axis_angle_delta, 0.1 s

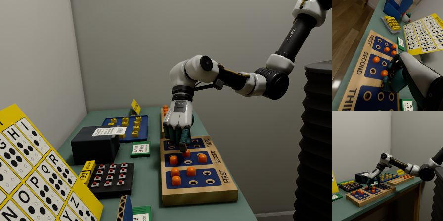R 551 -210 49, 0 0 -100, 71 70 0, 16, tips 18 25 107, 17 68 108, 6 44 68, -10 40 61, -22 41 55. Base. Camera 945 370 365, -49 -83 -27, -85 52 -6

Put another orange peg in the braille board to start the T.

position: -0.5 -2.5 1.6; rotation: 0.12 0.99 0.06 0.1; gripper: 1.6; thumb: -0.1 0.0 0.0; index: -0.1 0.0 0.0; middle: 0.0 0.0 0.5; ring: 0.0 0.0 0.2; little: 0.0 0.0 0.3
base: 0.0 0.0 0.0
